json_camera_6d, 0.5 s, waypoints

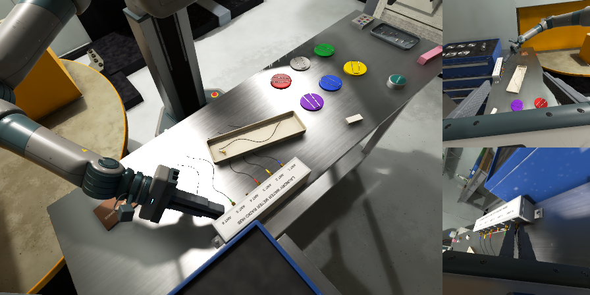R -9 151 580, 90 34 26, -42 77 48, 8. L 327 -369 563, -68 73 7, -64 -64 43, 128. Camera 600, -10 -54 -84
{"right": {"position": [-0.009, 0.151, 0.580], "rotation": [0.039, 0.543, -0.839, -0.425, 0.769, 0.478], "gripper": 0.008}, "left": {"position": [0.327, -0.369, 0.563], "rotation": [-0.359, -0.245, -0.901, -0.641, -0.637, 0.429], "gripper": 0.128}}

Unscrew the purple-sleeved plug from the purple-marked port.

{"right": {"position": [-0.008, 0.150, 0.581], "rotation": [0.155, 0.365, -0.918, -0.629, 0.753, 0.193], "gripper": 0.000}, "left": {"position": [0.328, -0.369, 0.563], "rotation": [-0.359, -0.246, -0.900, -0.641, -0.636, 0.429], "gripper": 0.128}}
